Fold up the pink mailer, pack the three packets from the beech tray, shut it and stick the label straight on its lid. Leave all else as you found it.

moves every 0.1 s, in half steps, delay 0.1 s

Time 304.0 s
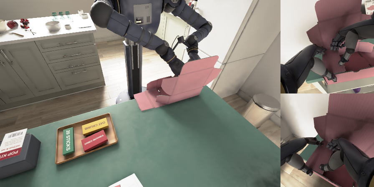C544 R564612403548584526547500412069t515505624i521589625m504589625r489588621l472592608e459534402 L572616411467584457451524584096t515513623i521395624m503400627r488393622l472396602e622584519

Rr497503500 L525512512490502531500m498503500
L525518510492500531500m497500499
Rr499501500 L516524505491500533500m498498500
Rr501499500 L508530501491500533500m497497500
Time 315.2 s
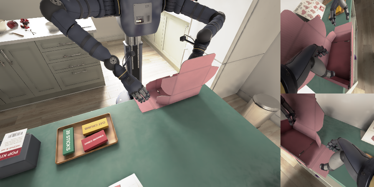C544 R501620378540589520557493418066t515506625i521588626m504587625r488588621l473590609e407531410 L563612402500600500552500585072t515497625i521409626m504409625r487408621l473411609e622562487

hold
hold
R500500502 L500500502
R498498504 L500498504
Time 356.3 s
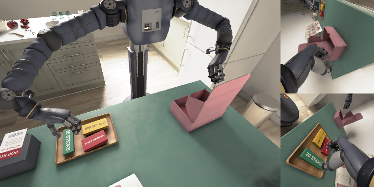C544 R421619319517594470593495537055t515512624i521582626m504582625r487582622l472585610e396558398 L600605386531571437589500545033t515477625i521429625m504429625r488428621l472427609e639572498

R494500498
hold
hold
R500534500t501504500i500498500m500499500r500498500l500498500
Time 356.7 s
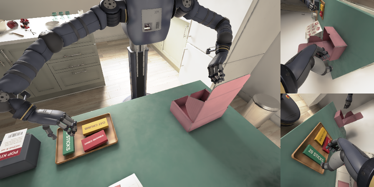C544 R419619319516594469593496537055t515512624i521582626m504582625r487582622l472585610e398559396 L600605386531571437589500545033t515477625i521429625m504429625r488428621l472427609e639572498

R500564498t501509500i500496500m500498500
R500564498t500503500i500499500m500499500r500499500e521522486
R500548500t500498500m500499500
R500526500
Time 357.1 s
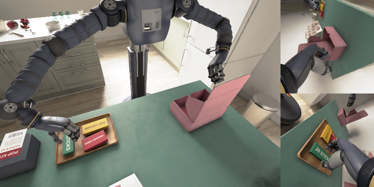C544 R419631318516594470593496537048t515517624i521579626m504581625r487581622l473583610e401563394 L600605386531571437589500545033t515477625i521429625m504429625r488428621l472427609e639572498

hold
Rt500497501
R500506500t500503501i500496500m500496500r500496500l500497500
Rt500511500i500488500m500488500r500488500l500489500
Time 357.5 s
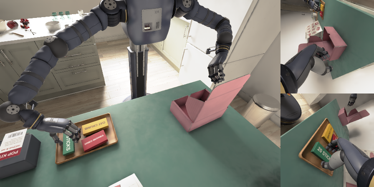C544 R419632318516594469593496537050t515515624i521580626m504580625r487581622l473583610e403564393 L600605386531571437589500545033t515477625i521429625m504429625r488428621l472427609e639572498

Rm500488500r500488500
Rt501504499i500497499m500500499r500495500
Rt501507499i500498499m500501499l500499500
Rt501511498i500496499m501499499
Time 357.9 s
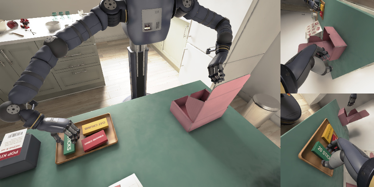C544 R420632319516594469593496537039t514520624i520574625m504574625r487570622l473572610e402564393 L600605386531571437589500545033t515477625i521429625m504429625r488428621l472427609e639572498

R498502500t501510498
R498482500t502510498i501492499m500495499r500498500l500498500
R500458500m500494499
R500444500t500505499i500494499m500495499
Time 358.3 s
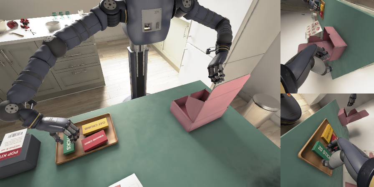C544 R419630318516594470593496537037t515522624i521574625m504575625r487570622l473572610e402563394 L600606386531571437589500545033t515477625i521429625m504429625r488428621l472427609e639572498

R500446502t500506499
R500466502m500497499
Ri500496499
hold
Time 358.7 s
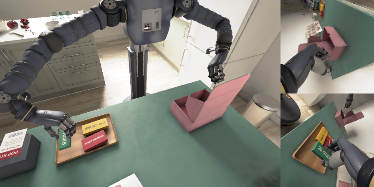C544 R419621319516594469593496537038t515521624i521573625m504574625r487569622l473571610e398559396 L600605386531571437589500545033t515477625i521429625m504429625r488428621l472427609e639572498

hold
R540484507
R581468516
R595460521500498500500
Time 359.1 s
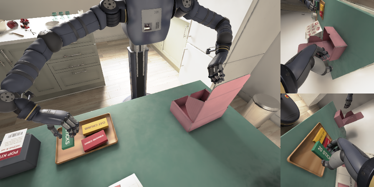C544 R425619319516594470593496537038t515521624i521573625m504574625r487569622l473571610e397558397 L600605386531571437589500545033t515477625i521429625m504429625r488428621l472427609e639572498

R593462519t500509499i500495500e489480507
R593470519t500508499i500496500
R593478521t500509499i500495500
R594488525500498498500t500507499i500496499
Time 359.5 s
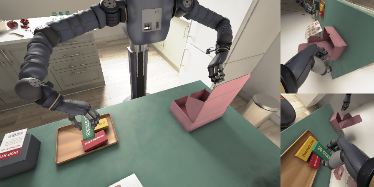C544 R446611324516594470593497537038t515521624i521574626m504574625r487569622l473571610e394555400 L600605386531571437589500545033t515477625i521429625m504429625r488428621l472427609e639572498

R596492528
R598496528500498500500
R596496528500498500500
R596496528e520502477
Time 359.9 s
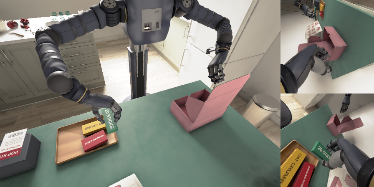C544 R468610330516594470592497539038t515521624i521574625m504574625r487569622l473571610e396556398 L600605386531571437589500545033t515477625i521429625m504429625r488428621l472427609e639572498

R596496528500498498500
R596496528
R596496530500498500500
R596496528
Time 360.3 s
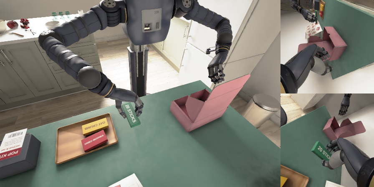C544 R489609337517594470592496540038t515521624i521574625m504574625r487569622l473571610e402557392 L600605386531571437589500545033t515477625i521429625m504429625r488428621l472427609e640573498

R596496528
R596496528500498498500e549502464
R596496530
R596498530
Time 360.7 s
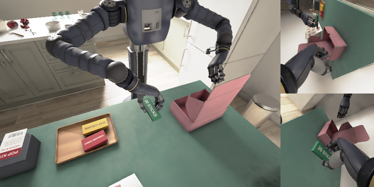C544 R511608343517594471591496541038t515521624i521574625m504574625r487569622l473571610e412559384 L600605386531571437589500545033t515477625i521429625m504429625r488428621l472427609e640573498

R594500533
R594498535
R593500537
R593500537e572500474
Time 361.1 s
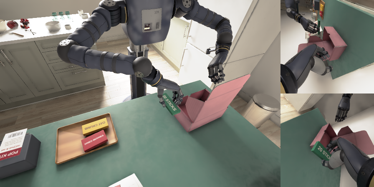C544 R532608351517594471591496541038t515521624i521574625m504574625r487569622l473571610e426561377 L600605386531571437589500545033t515477625i521429625m504429625r488428621l472427609e640573498

R591500537
R592500535t500509498i499495499
R594502535t500507499i499496500
R593500537t500508499
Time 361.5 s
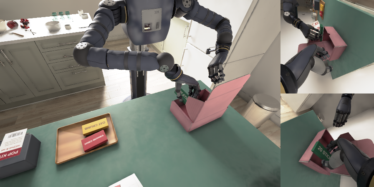C544 R553609359517594471591496541038t515521624i521574625m504574625r487569622l473571610e443562372 L600605386531571437589500545033t515477625i521429625m504429625r488428621l472427609e639573498

R592504533t500509498i500495499m500496499
R586524509t500510498i500494499e586506501
R575544486t500511498
R546556480i500494499
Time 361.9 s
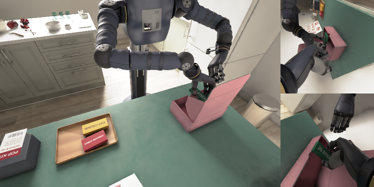C544 R573612363517594471591496541037t514521624i521574625m504574625r487569622l473571610e463563371 L600605386531571437589500545033t515477625i521429625m504429625r488428621l472427609e639573498

R515566483
R501568484
R501562486t500507499i500496499
R503550492
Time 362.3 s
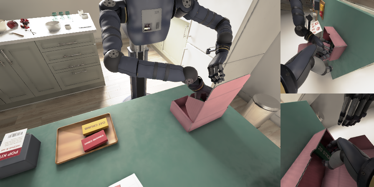C544 R577627360517594471591496541037t514521624i521574625m504574625r487569622l473571610e470571374 L600605386531571437589500545033t515477625i521429625m504429625r488428621l472427609e640573498

R502534498m500497499
R500518500
R498504500
Rt501509499i500495500
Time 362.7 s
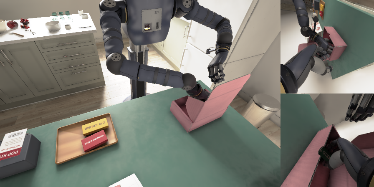C544 R578633359518594470591496541038t514521624i521574625m504574625r487569622l473571610e472575376 L600605386531571437589500545033t515477625i521429625m504429625r488428621l472427609e640573498

Rt501510498m500496499
Rt501508499i500496500m500497500
Rt500503500i500499500m500499500
Rt500499500i500501500m500501500r500501500l500501500
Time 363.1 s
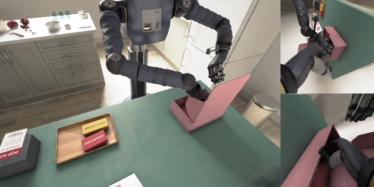C544 R578633359518594471591495541038t514521624i521574626m504574625r487569622l473571610e472575376 L600605386531571437589500545033t515477625i521429625m504429625r488428621l472427609e640573498

R498504500500500502500t500498500i500502500m500502500r500503500l500503500
Rt500496500i500504500m500503500r500504500l500504500
Rt500496500i500505500m500504500r500505500l500505500
Rt500496500m500502500
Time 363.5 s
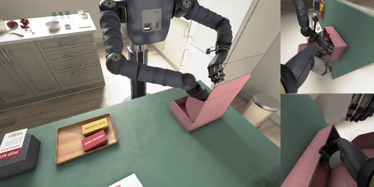C544 R577633359518594470591496541043t513518624i520575625m504577625r487572622l473574610e472575376 L600605386531571437589500545033t515477625i521429625m504429625r488428621l472427609e640573498

R500502500t501496500i501505500
Ri501505500
Rt501497500
R498496502
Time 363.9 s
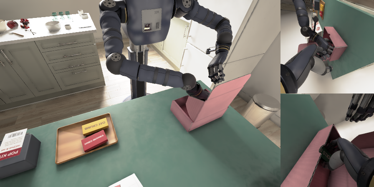C544 R578633359517594470591496541049t513515624i521580625m504579625r487575622l473577610e472575376 L600605386531571437589500545033t515477625i521429625m504429625r488428621l472427609e640573498

R495462510
R491422517i500499500r500504500l500504500e479456480
R488404523t501500500i500498500m500501500r500505500l500505500e480444478
R484410523t501501500
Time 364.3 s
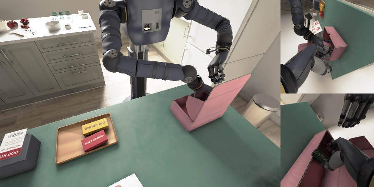C544 R576622362517594470591496541051t514513624i521581625m504579625r487577622l473579610e469570374 L600606386531571437589500545033t515477625i521429625m504429625r488428621l472427609e640573498

R459442507500504500500
R431480487500508502500i500499500
R417496479500508504500
R415496479500508502500
